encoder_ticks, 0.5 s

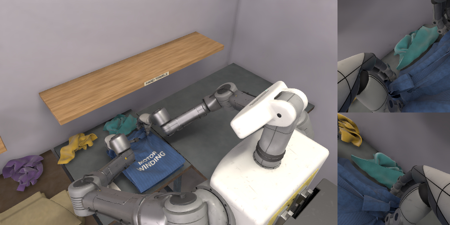R joints 65 32 -95 74 23 -44 92, 778 -91 66, 12 1 -99, 99 8 12, 34, tips 14 23 134, 25 74 136, 7 74 135, -11 74 131. L joints 58 34 -85 79 19 -49 85, 757 102 66, 11 -1 -99, -99 9 -12, 33, tips 14 -25 134, 25 -74 135, 7 -75 136, -11 -75 131. Torso joints 812. Base. Camera -101 453 1139, 57 -47 -67, -64 -77 0
2785,2410,966,2887,2305,1552,3094,34,14,23,134,25,74,136,7,74,135,-11,74,131,2709,2435,1078,2948,2267,1495,3014,33,14,-25,134,25,-74,135,7,-75,136,-11,-75,131,812,0,0,2048

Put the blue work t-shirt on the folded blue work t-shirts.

2767,2410,978,2882,2242,1551,3122,49,13,15,134,25,80,136,7,80,135,-11,81,131,2686,2432,1090,2941,2194,1504,3045,49,13,-16,134,25,-81,136,7,-81,136,-11,-81,131,812,0,0,2048
